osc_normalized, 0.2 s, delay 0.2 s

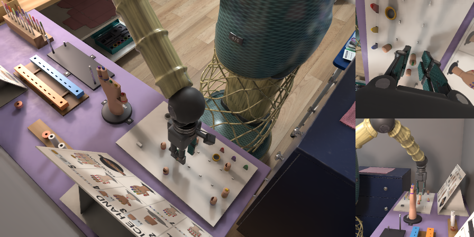R 643 139 898, 0 0 -100, 100 3 0, 30. Camera 952 374 1628, -44 -37 -82, -67 74 2

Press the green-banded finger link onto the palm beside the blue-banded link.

[-0.001, -0.001, -0.021, 0.000, 0.000, 0.000, 0.46]
